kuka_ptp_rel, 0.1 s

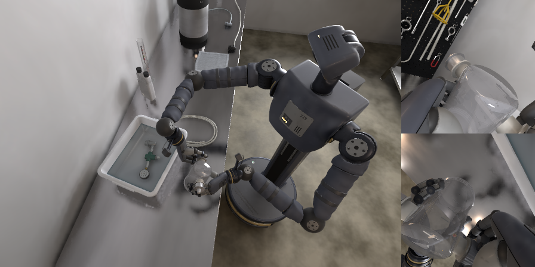R joints 77 39 -72 81 112 -95 79, 496 -118 1081, -70 63 -35, 37 -10 -92, 20, tips 15 21 124, 15 70 125, 6 43 72, -10 40 66, -21 39 59. L joints 39 20 -72 106 -40 -57 149, 563 -80 1044, 57 -79 -23, -81 -52 -26, 73, tips 14 -2 124, 21 -89 125, 4 -91 125, -12 -93 122, -28 -89 109. Torso joints 758. Camera 762 238 1945, -32 -45 -83, -82 57 1

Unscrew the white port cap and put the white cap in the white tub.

R: GRIP(2.6)
R: SET_thumb({thumb_x 1.1, thumb_y 5.7, thumb_z -2.2})
R: SET_index({index_x 1.2, index_y -5.9, index_z -3.3})
R: SET_middle({middle_x 0.0, middle_y 0.1, middle_z -1.4})
R: SET_little({little_x 1.0, little_y 0.0, little_z -1.3})
L: GRIP(58.2)
